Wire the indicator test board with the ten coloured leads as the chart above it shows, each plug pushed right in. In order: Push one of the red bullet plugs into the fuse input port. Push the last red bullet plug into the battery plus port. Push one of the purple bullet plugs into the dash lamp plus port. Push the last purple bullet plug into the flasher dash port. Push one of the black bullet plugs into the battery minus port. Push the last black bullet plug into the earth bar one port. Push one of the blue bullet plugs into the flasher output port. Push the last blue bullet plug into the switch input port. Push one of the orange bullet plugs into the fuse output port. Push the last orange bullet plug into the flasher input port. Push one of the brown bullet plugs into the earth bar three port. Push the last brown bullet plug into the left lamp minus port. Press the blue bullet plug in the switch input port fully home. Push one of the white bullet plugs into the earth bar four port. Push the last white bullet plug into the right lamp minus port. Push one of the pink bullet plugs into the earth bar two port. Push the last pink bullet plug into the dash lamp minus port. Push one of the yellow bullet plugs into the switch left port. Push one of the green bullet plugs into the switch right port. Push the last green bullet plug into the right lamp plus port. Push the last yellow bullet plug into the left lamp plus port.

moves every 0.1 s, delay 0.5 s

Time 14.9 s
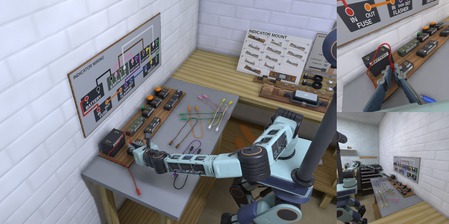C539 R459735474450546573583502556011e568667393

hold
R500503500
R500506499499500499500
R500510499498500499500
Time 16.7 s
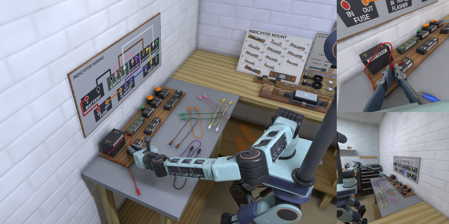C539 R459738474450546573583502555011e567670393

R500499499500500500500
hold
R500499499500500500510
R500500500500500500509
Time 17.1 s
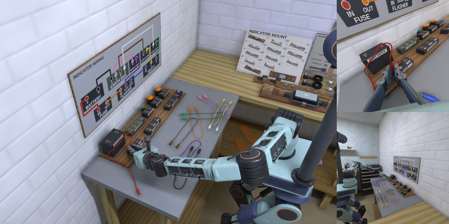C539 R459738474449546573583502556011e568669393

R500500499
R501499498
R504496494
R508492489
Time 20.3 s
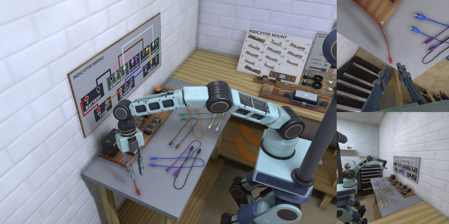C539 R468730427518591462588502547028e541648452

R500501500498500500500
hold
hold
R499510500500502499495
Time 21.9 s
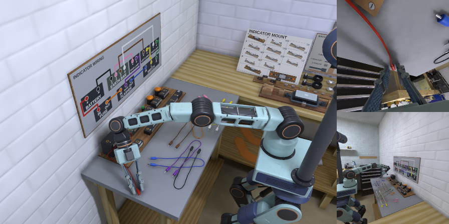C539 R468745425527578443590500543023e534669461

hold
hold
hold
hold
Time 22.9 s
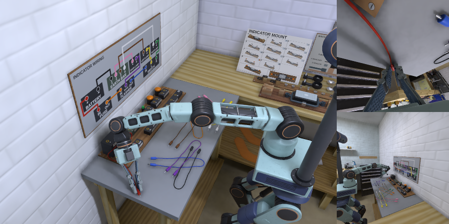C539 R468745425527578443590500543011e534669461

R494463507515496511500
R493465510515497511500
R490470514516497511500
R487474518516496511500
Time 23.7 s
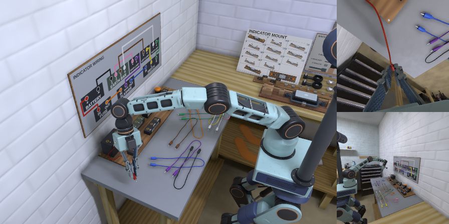C539 R464719431506597476585508552011e546640446

R479496529516496512500
R480497529516496511500
R480498529515496511500
R479498529515496512500
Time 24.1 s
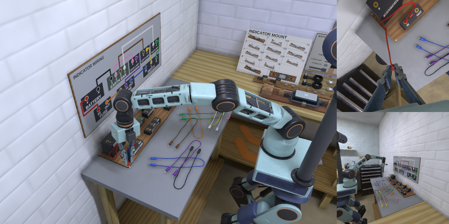C539 R457712440492600496581509559011e550635442

R479498529515496512500
R480499529516497512500
R479503530516497512500
R480506529516496512500
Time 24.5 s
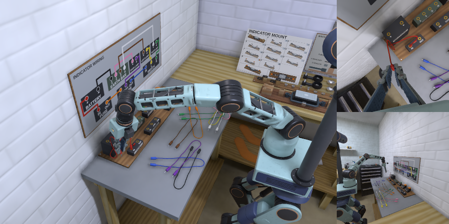C539 R448711453475595517575508565011e553634437

R483512525516496512500
R488515517514496511500
R493514509509498507500
R497510504
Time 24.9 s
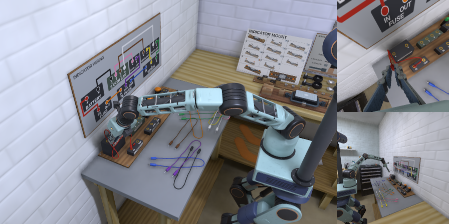C539 R439710465458584535570505571011e554635432

R500506502
R500503500500500500500
R500501500
hold
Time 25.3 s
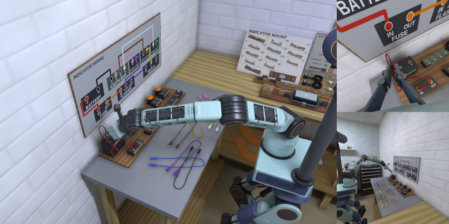C539 R433715474443567548565501576011e554642423

hold
R501502499500500501500
R501504498501500501500
R501505498
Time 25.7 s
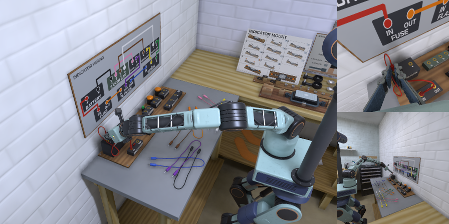C539 R432718475442565549565501576011e553643423

R500506499
R500506500
R500507500
R500511499499500499500
R501517498498500498500
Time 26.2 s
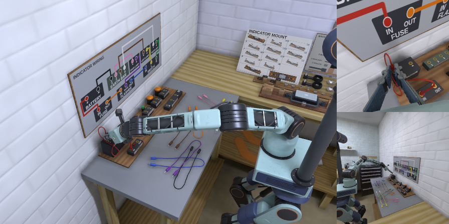C539 R432719475442565550565501576011e554644421

R502519497498500498500
R502522497497500497500
R502520496497500496500
R502519497
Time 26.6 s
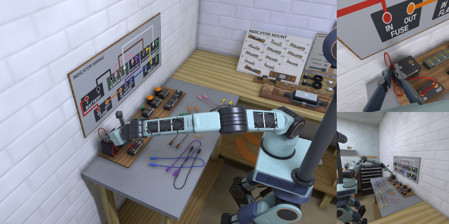C539 R432721474442564550565501576011e553646421

R501510498499500497500
R500501500500500499500
R499499501
hold
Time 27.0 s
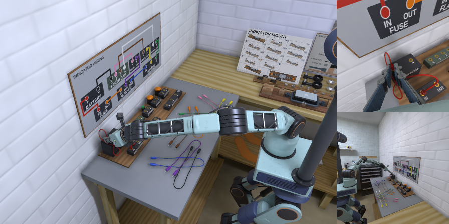C539 R433723474441564549565502576011e552647421

R499499500500500500500
hold
hold
R500500500500500500510
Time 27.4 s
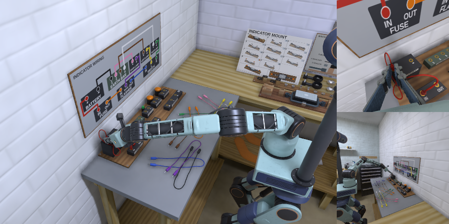C539 R433723474441564550565501576011e553647420

R500500500500500501509
R502498499
R505496496500500500500
R509490492
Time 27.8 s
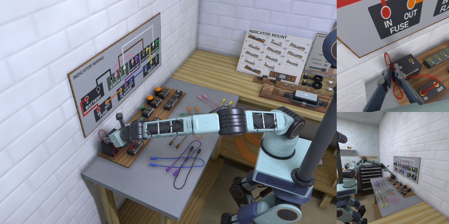C539 R432723474442565550565500576011e553647421

R513484489499501500500
R515480487493504499500
R514477487487508498508
R512475489484510498500
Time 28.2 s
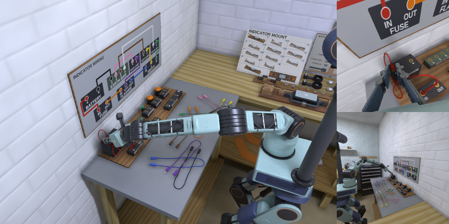C539 R433722474442564550565501576020e554646420

R512474490483511498500
R516477491483511498500e508480514
R521482492483511498500
R525491492484510498500
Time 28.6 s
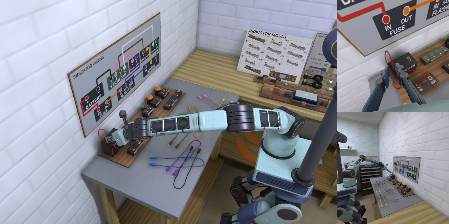C539 R439713468445569547570507571023e559637420

R527496493483510499500
R528500494483510499500
R529503495484511498500
R529506495483511498500
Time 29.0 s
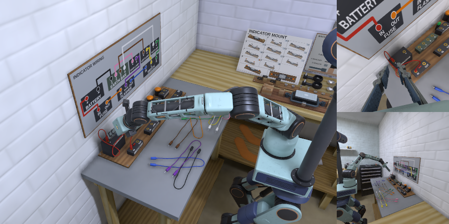C539 R446703464454581536580521556028e563628427

R528507495483510498500
R527509496483510498500
R526511496484510498500
R526513496483510498500
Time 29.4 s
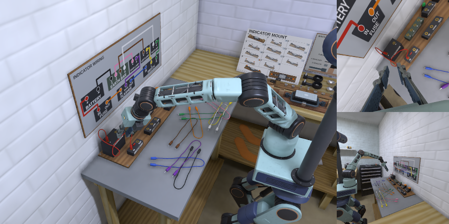C539 R458703462460589522588531536028e570618432

R525513496483510498500
R524515497483510498500
R523516496484510498500
R524517497484510498500
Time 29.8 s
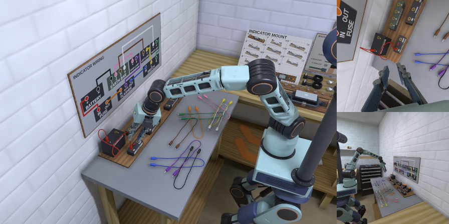C539 R470707460464593505593535514028e576611439

R524517497483511498500
R523518497483510498500
R523519497483510498500
R522520498484510499500
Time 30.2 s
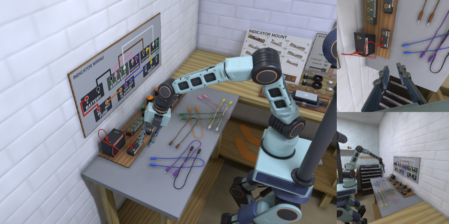C539 R481713458466593487594533491028e580607447

R520521498484510499500e493503512
R519523498483510498500
R517525499483510498500
R513523500484510499500
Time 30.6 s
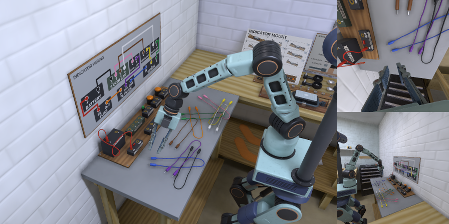C539 R491721457465589470592525468028e581605454

R509520501484510499500
R506514501487508499500
R504509501491506499500
R502504500495503499500
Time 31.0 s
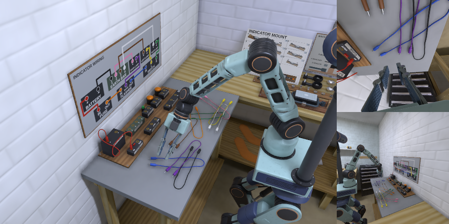C539 R499729456462582456587515452028e576607460

hold
R500500500500500500500
hold
hold
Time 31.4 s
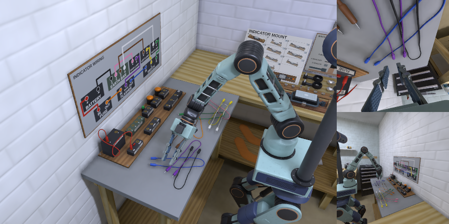C539 R503737456456571445579501439028e569612466

R502509498500501500490
R504518497
R503519497500501500500
R501514499
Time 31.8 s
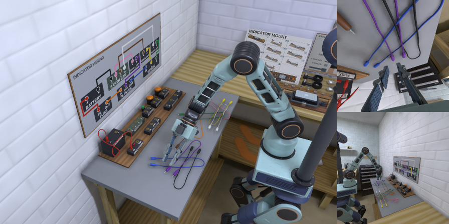C539 R503737456456570444578500438028e568613466

R500510500
R499506501
hold
R500502500
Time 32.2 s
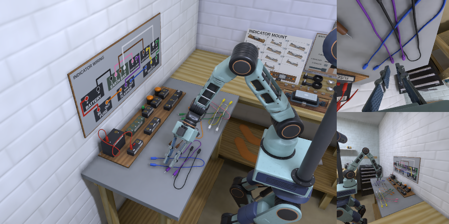C539 R504743455455570445578499437018e565616467

R500502500500500499482
hold
hold
hold
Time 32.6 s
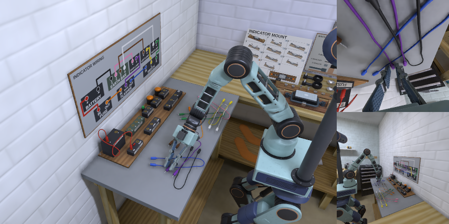C539 R504745455455570445577500437018e563617467

hold
hold
hold
hold
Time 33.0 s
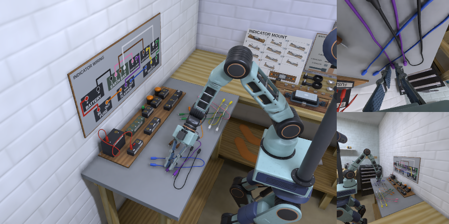C539 R504745455455570445577499437012e563617467

R501496499
R501487499501500500500
R500471499504498499500
R499459499508496498500e538472485
R498450498510495498500e547470483
